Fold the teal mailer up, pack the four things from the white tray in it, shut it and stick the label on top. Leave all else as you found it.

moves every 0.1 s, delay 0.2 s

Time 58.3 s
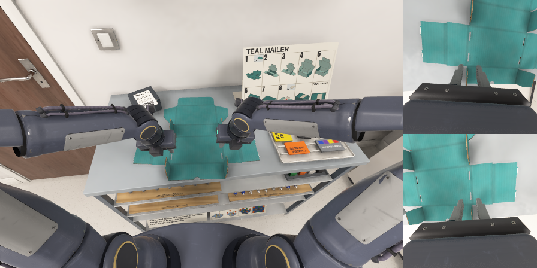C552 R523638341492595531600507504030e576538280 L470638334507595532600492502030e421536271 E500552

R499503486507501496500 L502505480507499505500
R500503494 L501504492
L500503498
R500501499
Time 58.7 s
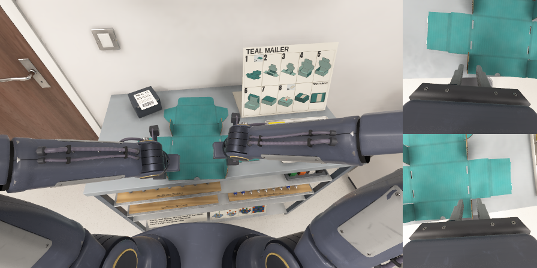C552 R523639335499591542600500503030e573536277 L470641325499591542600500503030e423535268 E500552

hold
hold
R500509504 L499514506
R499519508501501500500 L498528512
R498525511 L499530513
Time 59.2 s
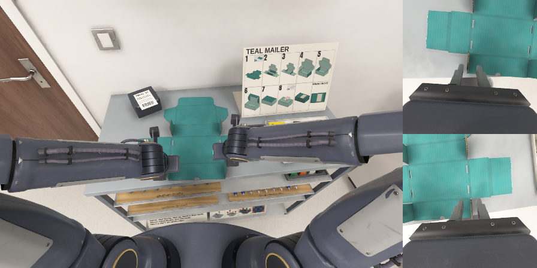C552 R523640335499591542600500503030e573536279 L470641325499591542600500503030e423535271 E500552

R499522509 L499521509
R499512504500500500500 L500510504
R500503500
L500499499
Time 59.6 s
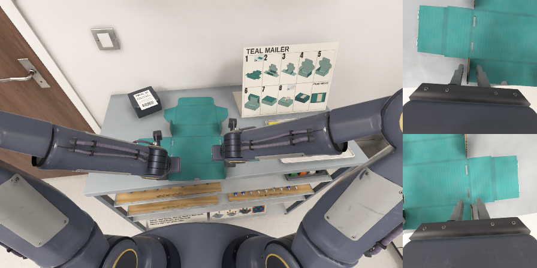C552 R522650339499591542600500502030e568539288 L470653330499591542600500503030e426539284 E500552

L500500499501501500470
R500500499
L500499499500500500500
hold
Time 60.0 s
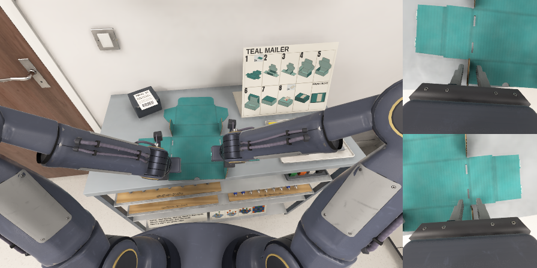C552 R522650339499591542600500502030e568539288 L470653330499591542600500502030e426539284 E500552

hold
hold
L500500499
hold
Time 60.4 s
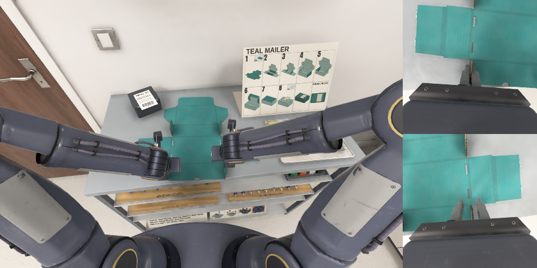C552 R522650339499591542600500502030e568539288 L470653330499591542600500502002e426539284 E500552

hold
L499498501492500501500
L499497503484500500500
L500497504481499499500
L501497503480500499500e489512518
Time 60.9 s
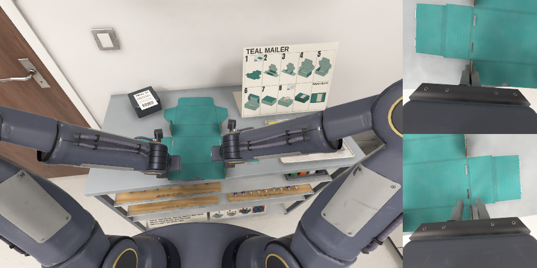C552 R522650339499591542600500502030e568539288 L469652331499595532600501502002e425539284 E500552

L501497503480500500500
L500498503479500499500
L500498503479500499500
L500499504479500499500
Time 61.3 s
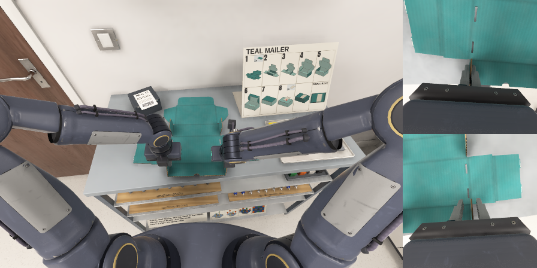C552 R522650339499591542600500502030e568539288 L470651333500600504600500502002e421544292 E500552

L500499504480500500500
L500499504480500500500
L499500504480500500500
L499500504480500500500
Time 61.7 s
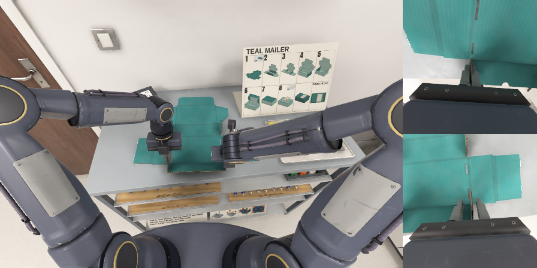C552 R522650339499591542600500502030e568539288 L470650335501597475600500503002e421552303 E500552

L500501502488500500500
hold
hold
R500499499500500500470 L499500498
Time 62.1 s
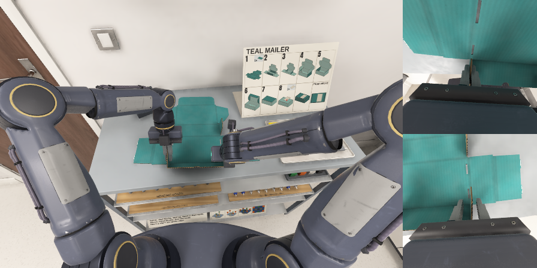C552 R522650339499591542600500502030e568539288 L470650336502591458600500503002e422558311 E500552

hold
hold
hold
hold
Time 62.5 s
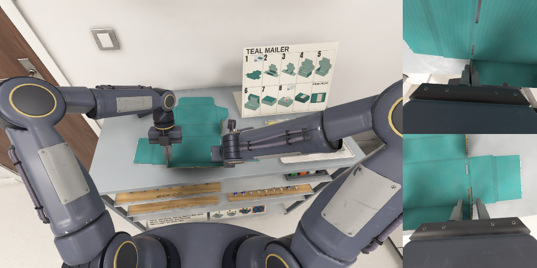C552 R522650339499591542600500502030e568539288 L470650336502591459600499503002e422558311 E500552

hold
hold
hold
R500500498499500500500 L500500497498500501500
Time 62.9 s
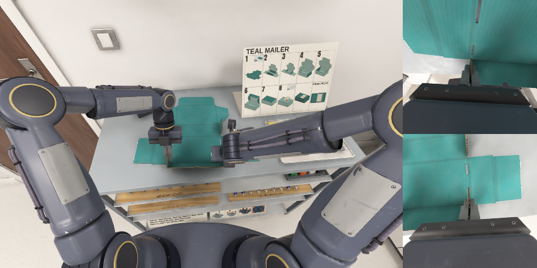C552 R522650339499591542600500502002e568539288 L470650336501591459600500503002e422558311 E500552

R501500491495500500500 L500500490494500500500e498507506
R501500485492500500500 L500500484490500500528
R501500488494500500500 L500500488
hold
R500500498 L500500498498500500500
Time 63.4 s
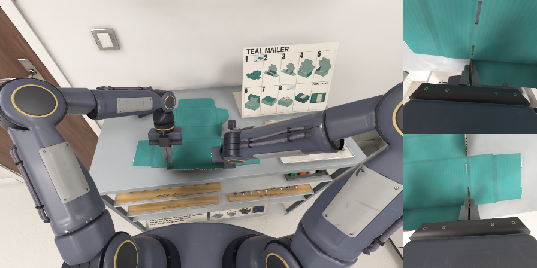C552 R522650335499594535600500502002e570539287 L470650332501588452600500502002e421560312 E500552

hold
hold
R500500499498500500500 L500500502
R501501501492500500500 L500500519502500500500
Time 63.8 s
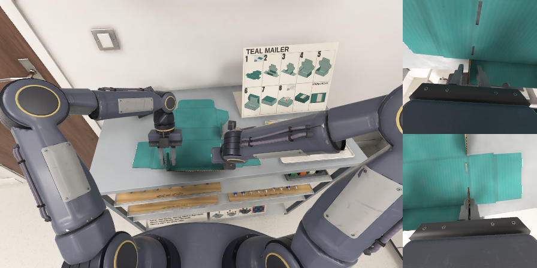C552 R522650335499594535600500502002e570539287 L470650332501587450600500502030e421561313 E500552

R501502503485500500500e509512518 L499500537504500500500
R500503504482500499500 L499501547505500500500
R500503504482500499500 L499501547504500501500
R500503503482500500500 L499502545
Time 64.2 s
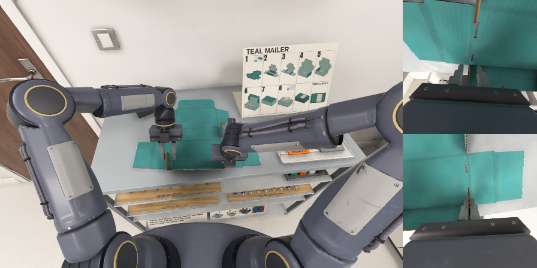C552 R522650336499598522600500502002e572542293 L469650343501588453600500503030e424565318 E500552

R500504503482500500500 L499503545499500500500
R500504503482500500500 L499505543494500500500
R499504503483500500500 L499505538491500500500
R500504502483500500500 L500504527493500500500
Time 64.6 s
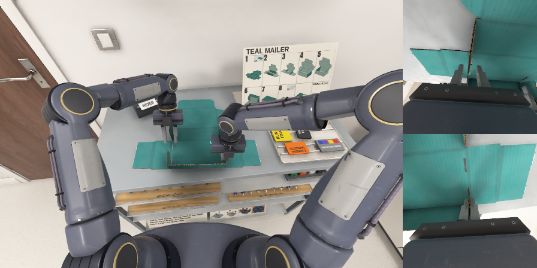C552 R522652338500600496600500502002e574549303 L469652362501588453600500503030e432577327 E500552

R500504502483500499500 L500502517496500500500
R500503500489500500500 L500500507
hold
hold
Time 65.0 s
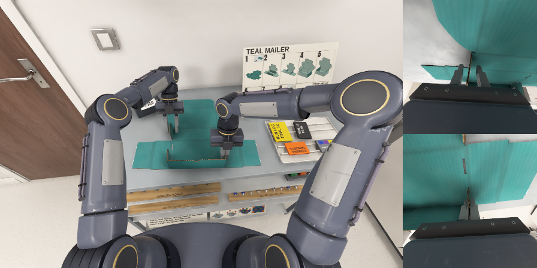C552 R522653339501596471600500502002e572556311 L469653373501583445600500503030e441588333 E500552

R500500499
hold
L499500500
L499500501500501500500
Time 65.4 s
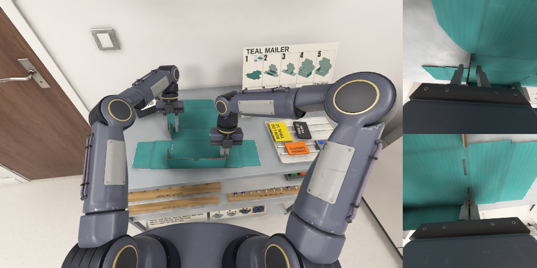C552 R522653339500596471600501502002e572556311 L469653373501583445600500503030e441588333 E500552

L499499500500501500470
hold
hold
hold
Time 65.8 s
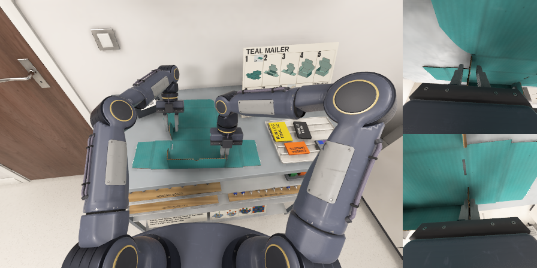C552 R522653339500596471600500502002e572556311 L468653374501583445600500502030e441589334 E500552

hold
hold
L499498499504500500500
L500496497512500500500e481476489
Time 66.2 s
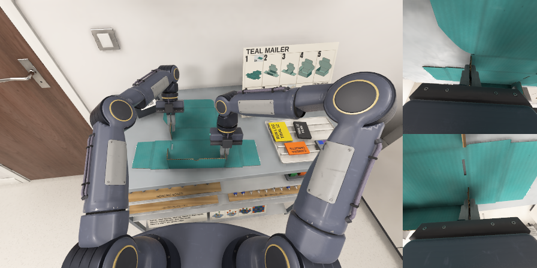C552 R522653339500596471600501502002e572556311 L469653374501583445600500502002e441589334 E500552

L500494495518500501500e474464481
L500493495520501501500
L500494495519501500500
L500494495520501500500
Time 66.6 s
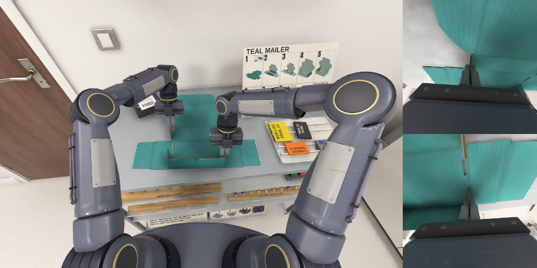C552 R522653339500596471600501502002e573556311 L469651372500593464600500502002e433575327 E500552

R500500500 L500494495521501500500
R500500503500500500500 L500495498520501501500
R500500506 L498495500520500501500
R498500507 L497496501520500501500
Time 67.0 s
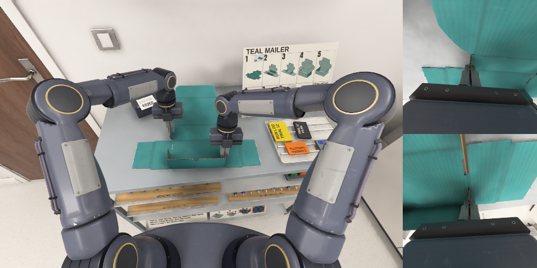C552 R522653340500596471600500502002e572557312 L469649371500600492600500502002e426562316 E500552

R496500506 L496496500520501501500
R496500506 L495497500520501501500
R496500506 L495498500521501501500
R496500506 L495498500520501501500e501485481
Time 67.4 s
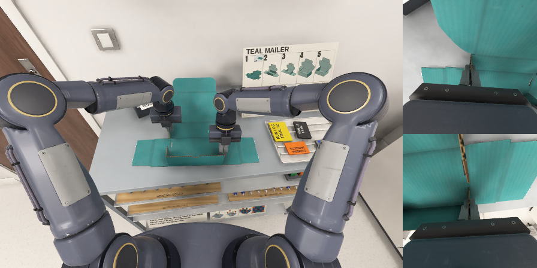C552 R521653343500596471600500502002e571558314 L467648371500598520600500502002e424553306 E500552

R496500506 L495499500520500501500
R496500506 L495499500520500501500
R497500505 L495500499519500501500
R497500505 L495501500518500502500
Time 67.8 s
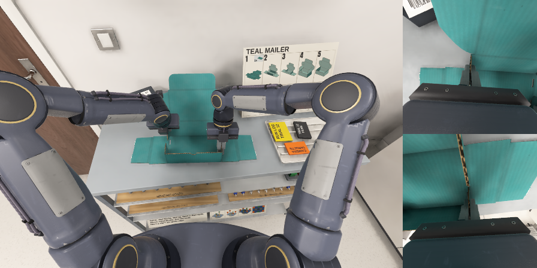C552 R519653346500596471600500502002e569560316 L466647371499588547600500502002e426546298 E500552

R496500505 L495502499518500502500e503500502
R496500503 L495504497518500502500e489510510
R497500501 L495505496518500501500e484517517
L497506495518499501500
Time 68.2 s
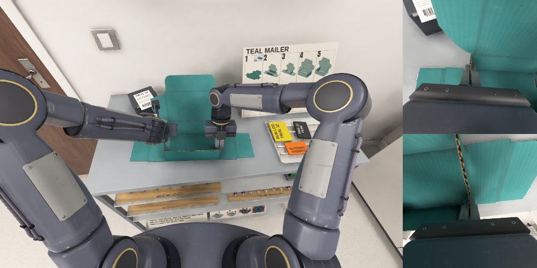C552 R517653348501596470600500502002e567561317 L464647370499572569600500501002e426545297 E500552

R499500499 L499507495517499501500
R500500498500500500500 L500506498509499501500
hold
hold
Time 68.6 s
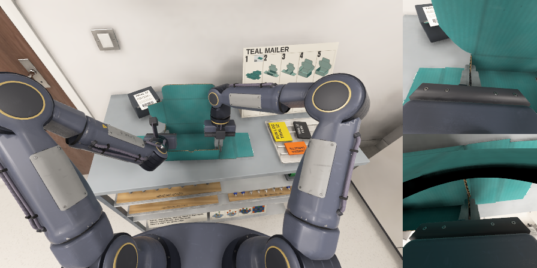C552 R517653348501596471600500502002e567561317 L464648368499553585600500501002e423552305 E500552

hold
R500501499499500500518
hold
hold
hold
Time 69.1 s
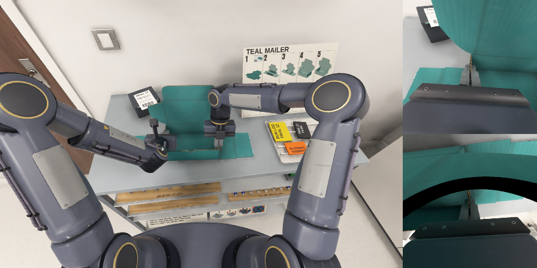C552 R517653349501596471600500502002e567561318 L464648369499554584600500501002e423552305 E500552

hold
hold
R500495501501500500500
R502481505503500500500e505493493
